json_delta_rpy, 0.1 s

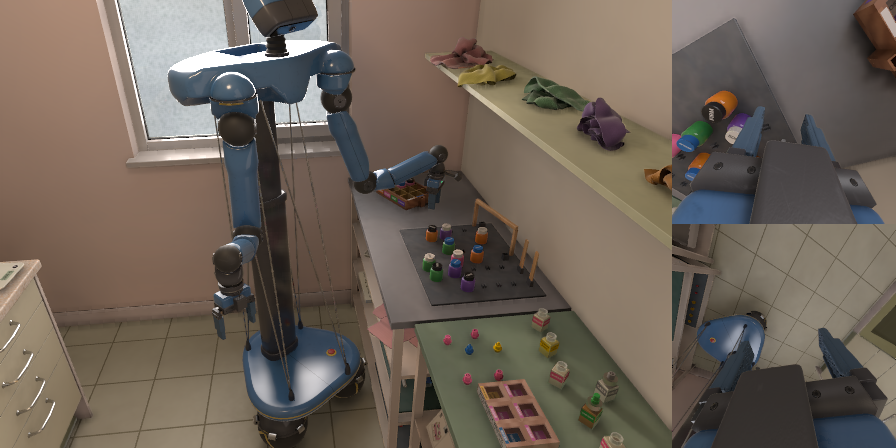R 336 -471 992, 5 -5 -100, 0 -100 5, 94. L 297 576 974, -1 1 -100, -29 96 1, 54. Base. Camera 1309 -1026 1947, -61 61 -50, 71 70 -2

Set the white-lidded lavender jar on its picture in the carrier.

{"left": {"position": {"x": 20.3, "y": -10.9, "z": -0.6}, "rotation": {"roll": 0.2, "pitch": 0.1, "yaw": -1.4}}}
